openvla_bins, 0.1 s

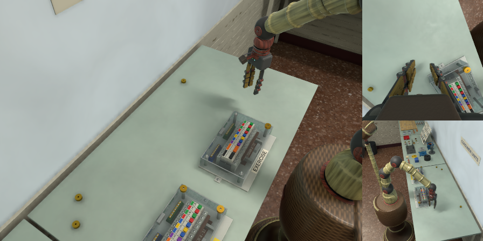R 306 -147 1268, 0 67 74, 48 65 -59, 44. Base. Camera 975, 0 -67 -74

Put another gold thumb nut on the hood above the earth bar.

109 119 136 128 108 105 84 128 128 128
